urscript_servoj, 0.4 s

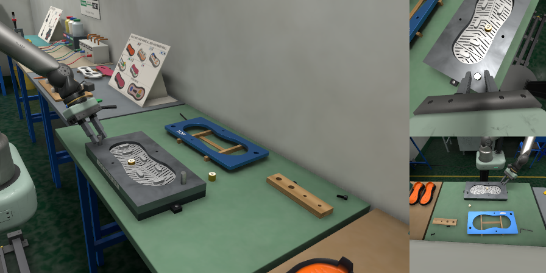R joints -98 55 -65 130 28 32 78, 373 159 69, 29 -49 -82, -86 -50 0, 30. Torso joints 520. Base. Camera 47 -823 538, 55 72 -42, 80 -59 4
servoj([-1.7139, 0.9592, -1.1294, 2.2726, 0.4892, 0.5499, 1.3572])
rq_move(186)
set_torso([0.520])
set_base([0.000, 0.000, 0.0000])

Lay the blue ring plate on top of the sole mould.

servoj([-1.6149, 0.8966, -1.1658, 2.2136, 0.4584, 0.6049, 1.3020])
set_base([0.000, 0.000, -0.0001])
